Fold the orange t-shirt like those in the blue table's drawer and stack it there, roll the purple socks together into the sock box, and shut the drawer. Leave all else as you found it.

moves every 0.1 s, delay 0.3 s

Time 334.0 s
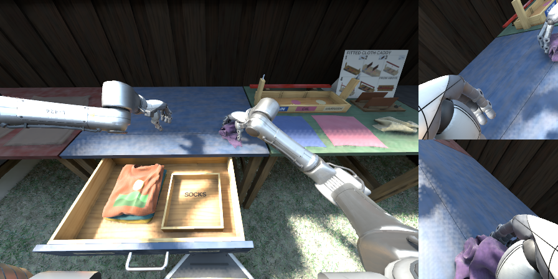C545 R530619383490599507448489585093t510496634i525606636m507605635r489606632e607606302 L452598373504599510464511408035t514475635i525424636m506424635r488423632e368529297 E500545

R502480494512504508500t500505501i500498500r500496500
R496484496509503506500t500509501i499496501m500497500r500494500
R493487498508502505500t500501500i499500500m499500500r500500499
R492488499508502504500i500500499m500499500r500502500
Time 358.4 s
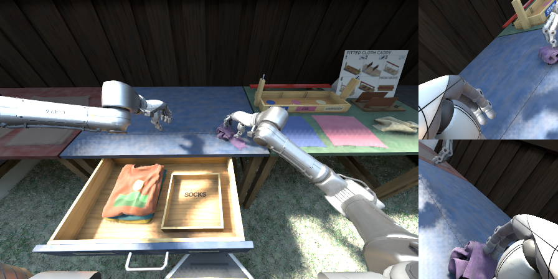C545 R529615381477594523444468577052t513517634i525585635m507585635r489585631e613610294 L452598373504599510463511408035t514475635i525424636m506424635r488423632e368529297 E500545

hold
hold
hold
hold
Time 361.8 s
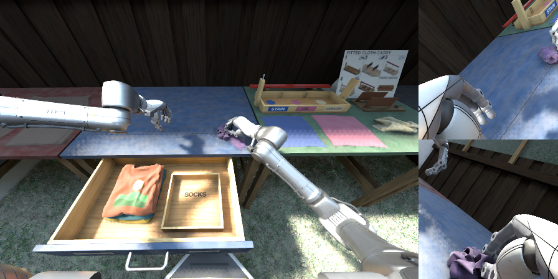C545 R527618383462581544454441567000t519551630i525564636m506561635r489557632e608624280 L452598373504599510463511407035t514475635i525424636m506424635r488423632e368529297 E500545

Rt502521489
Rt502521489i497478491
R500499499t502521489
R499499499t502521489r500499500
Rt502522489
Rt502522489
Rt502522489m500490496
Rt502522488m500490495
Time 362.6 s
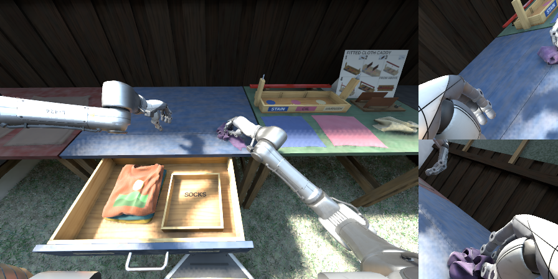C545 R527618383462581545454441567000t519551630i528562635m506560635r489557632e608625280 L452598373504599510463511407035t514475635i525424636m506424635r488423632e368529297 E500545

R500495500499500499500t502522488r500499500
R499486501497499498500t502523488
R497478503495496496500t502523488
R495474505493494495500t502523488
R494473508492493493500t502523488
R491473510491492492500t502523488i493479492
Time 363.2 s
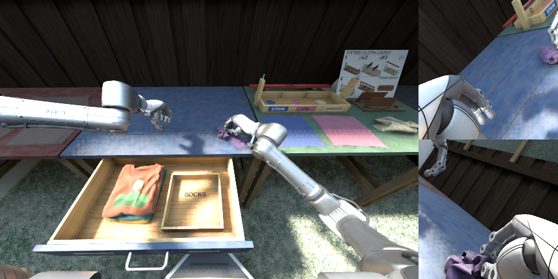C545 R526615384463583542452444568000t519551631i529562635m506560635r489555632e608623282 L452598373504599510464511407035t514475635i525424636m506424635r488423632e368529297 E500545

R488474513491491492500t502523488
R487477515491490492500t502523488i493479491m500489495
R489483513494492493500t502524487r500499500
R495490506497496497500t502524487i495478490
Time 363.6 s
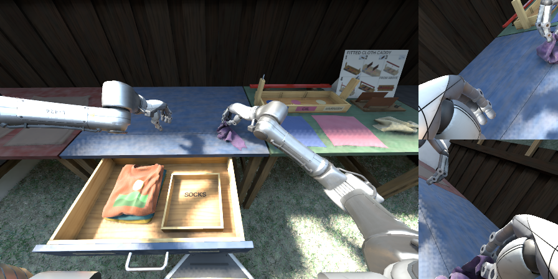C545 R523605387468590528440458568000t519551631i528562636m506560635r489555632e612607297 L452598373504599510464511407035t514475635i525424636m506424635r488423632e368529297 E500545

R499497500t502524487i497477490m499489495
Rt502524487
Rt502524487i492480491
Rt502524487
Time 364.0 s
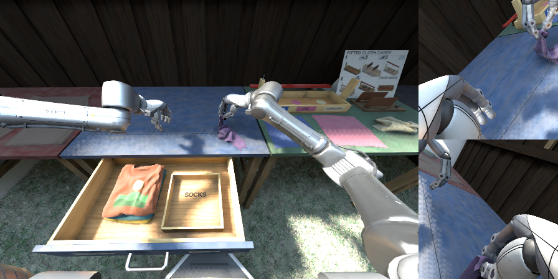C545 R520600391473595518431468565000t519551631i525563636m507560635r489554632e611593309 L452598373504599510464510407035t514475635i525424636m506424635r488423632e368529297 E500545

Rt502524487
R493499505498497497500t502524487
R483500513493493492500t502524487
R474503519490491488500t502524487
R471508519490490486500t502524487
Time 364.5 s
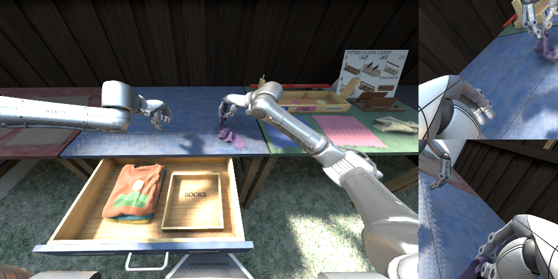C545 R520600391472594518431467565000t519551631i531559635m506560635r489554632e610593309 L452598373504599510464511407035t514475635i525424636m506424635r488423632e368529297 E500545

R471513516491489486500t502524487
R472516514491489486500t502524487
R473520513492490485500t502524487
R474522511493490485500t502524487
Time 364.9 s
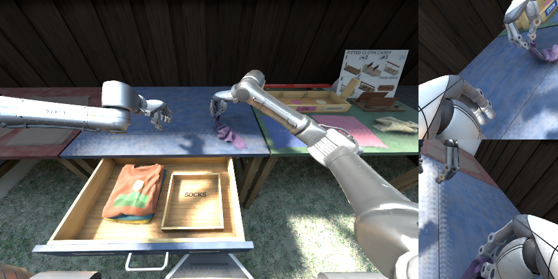C545 R511602397485599504421486559000t519551631i531559635m506560635r489554632e598582322 L452598373504599510464510407035t514475635i525424636m506424635r488423632e368529297 E500545

R477522509494490485500t502524487
R481521506494491485500t502524487
R487518503494493485500t502524487
R492513502495496485500t502524487
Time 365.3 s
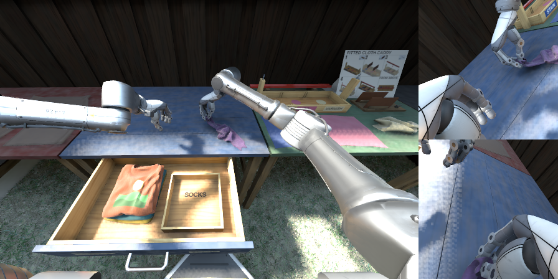C545 R500612403509599488411514544000t519551631i531559635m506560635r489554632e576572332 L452598373504599510464511407035t514475635i525424636m506424635r488423632e368529297 E500545

R496507500498498490500t502520490i491484493m500490496r500501500
R498502499501499498500t500506497i493491496m500496497r499505500
R500500500502500503500t498491502i495501499m500503499r500508500
R500499500502500505500t498487503i498503499m500505500r500509500
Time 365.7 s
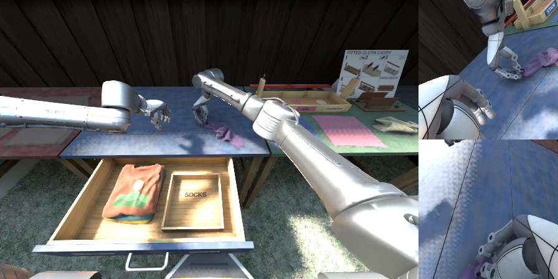C545 R495619405530593481413535534000t519551631i531559635m506559635r489554632e551564334 L452598373504599510464511407035t514475635i525424636m506424635r488423632e368529297 E500545

R498499499502500505500t497486503i498502499m500505500
R498499499502501504500t498491502i499502500m500502500
R498499499502501504500t499494501i500504501m500503500r500504500
R499499499502500505500t499496500i500505500m500505500r500506500
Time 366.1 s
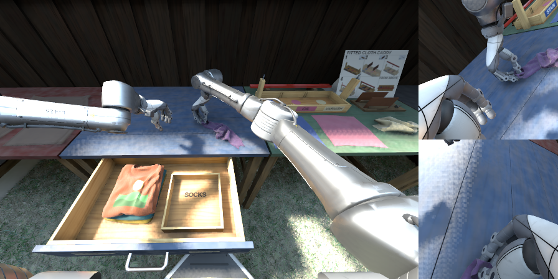C545 R494620405528594483412532534002t518544633i525562635m506562635r489561632e550564334 L452598373504599510463511408035t514475635i525424636m506424635r488423632e368529297 E500545

R500499499502500505500
R500499500502500505500i500503500
R499499500502500505500
R498498499502501505500
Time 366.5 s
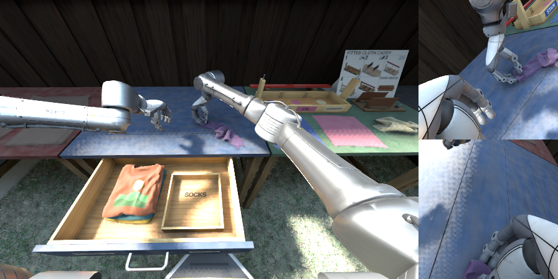C545 R493620406522596485410526535016t516534635i525566635m507566635r489567632e554567334 L452598373504599510464511408035t514475635i525424636m506424635r488423632e368529297 E500545

R499496499502501504500t499496500i500504500m500504500r500504500
R500494499501500502500t499495500i500504500m500505500
R499493499i500504500r500504500
R498492499499500499500t500499500i500500501m500500501r500500499
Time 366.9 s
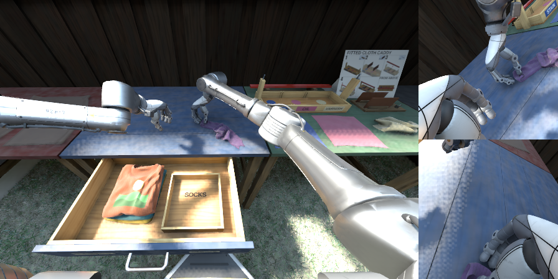C545 R491619406515598488409518537021t516532634i525569635m507569635r489570632e557569333 L452598373504599510463511408035t514475635i525424636m506424635r488423632e368529297 E500545

R500489499500500501500t500498500i500502500m500501500r500502500
R502483498502500504500m500501500
R504480498503501506500
R503479498502501506500
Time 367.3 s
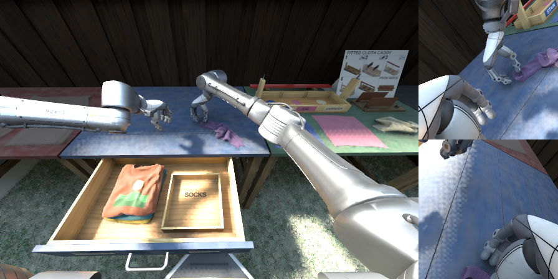C545 R491617407515598488409518536029t515528634i525573636m507573636r489573631e557568334 L452598373504599510464511407035t514475635i525424636m506424635r488423632e368529297 E500545

R503485498501500504500
R501492498
hold
hold
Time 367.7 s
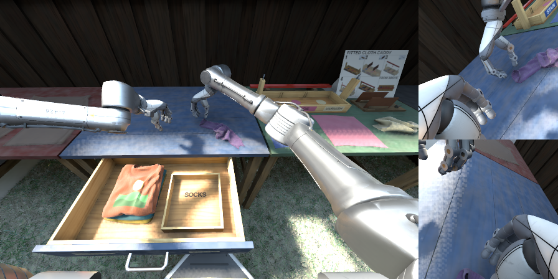C545 R491609407507599491408510538032t515526634i525575635m507575635r489575632e562568334 L452598373504599510463511408035t514475635i525424636m506424635r488423632e368529297 E500545

hold
hold
hold
R502499498
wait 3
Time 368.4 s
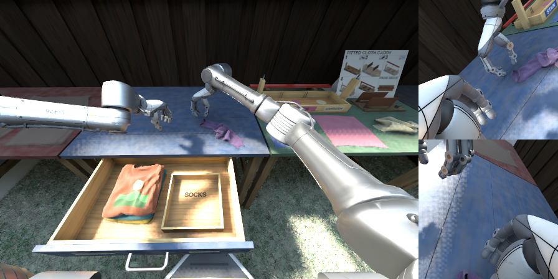C545 R491608407507599492408509537032t515526634i525575635m507575635r489575632e563568334 L452598373504599510464511407035t514475635i525424636m506424635r488423632e368529297 E500545

R516494489501502503500t500499500i500501500m500501500r500501500
R531488478502504505500
R542485473503506506500
R540486473503505506500t500498500i500501500m500502500r500501500e557513483
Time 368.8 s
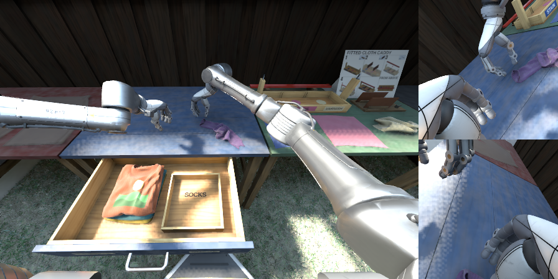C545 R491608407507599492408509537032t515526634i525575635m507575635r489575632e564568334 L452598373504599510463511408035t514475635i525424636m506424635r488423632e368529297 E500545

R537493471503505508500t500497500i500502500m500503500r500503500e555517478
R534499469503505510500e552524472
R534503467504504510500
R534503467505504510500i500501500
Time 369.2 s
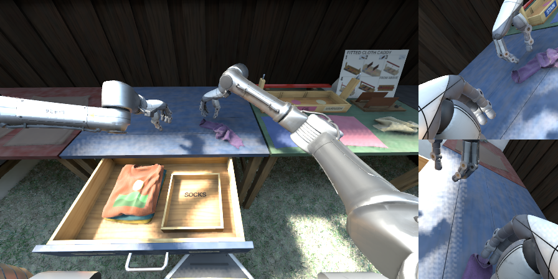C545 R503604399500600495410502543034t514526634i525576635m507576635r489576632e587574328 L452598373504599510463511408035t514475635i525424636m506424635r488423632e368529297 E500545

R534503467505504510500
R532504469504504510500t500502500i500498500m500498500r500498500
R522510479504503510500t500504500m500499500
R512516489504502509500t501509498i499495499m500498499
